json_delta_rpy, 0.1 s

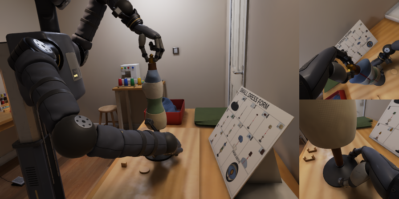R 458 -96 834, -36 54 -76, 76 64 9, 70, tips 21 4 124, 24 88 126, 8 90 124, -10 41 65, -21 40 58. L 440 -70 1226, 0 0 -100, -93 37 0, 17, tips 15 -31 124, 24 -64 125, 6 -63 125, -10 -41 65, -21 -39 59. Base. Camera 394 -878 1270, 3 97 -25, 100 -5 -8

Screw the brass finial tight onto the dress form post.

{"right": {"grip": 0.71}, "left": {"grip": 0.02, "ring": {"ring_x": 0.0, "ring_y": 0.0, "ring_z": -1.3}, "little": {"little_x": 0.1, "little_y": -1.0, "little_z": -1.2}}}
